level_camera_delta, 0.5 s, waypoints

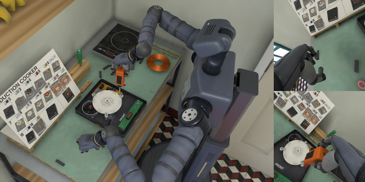R 10 1155 1006, 1 100 -1, -93 2 36, 35, tips 13 20 124, 24 70 125, 8 72 126, -10 43 56, -22 42 51. L -119 1291 651, 0 100 0, 98 0 -19, 14, tips 18 -26 107, 17 -67 108, 6 -44 74, -10 -40 66, -21 -39 59. Base. Camera 2253, 7 79 61, 100 -8 0

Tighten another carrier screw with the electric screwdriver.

R512510524500503499484t505540485i497479494m498479492r500500500l501499501 L500500500500499500499t500500500i500500500m500500500l500500500 B500500500
